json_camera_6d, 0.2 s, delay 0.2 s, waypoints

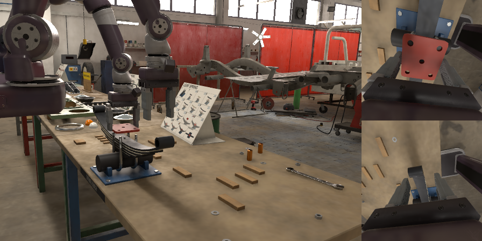R -59 -17 845, -2 98 21, -85 10 -51, 58. L -207 20 1135, -3 98 21, -86 8 -51, 88. Base. Camera 425, 2 -98 -20
{"right": {"position": [-0.059, -0.017, 0.845], "rotation": [0.521, 0.190, -0.832, -0.854, 0.099, -0.511], "gripper": 0.058}, "left": {"position": [-0.207, 0.020, 1.135], "rotation": [0.516, 0.194, -0.834, -0.856, 0.083, -0.510], "gripper": 0.088}, "base": [0.000, 0.000, 0.000]}

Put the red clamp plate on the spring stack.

{"right": {"position": [-0.059, -0.018, 0.845], "rotation": [0.528, 0.188, -0.828, -0.849, 0.097, -0.519], "gripper": 0.058}, "left": {"position": [-0.201, 0.025, 1.127], "rotation": [0.515, 0.176, -0.839, -0.857, 0.081, -0.509], "gripper": 0.078}, "base": [-0.001, 0.000, 0.001]}
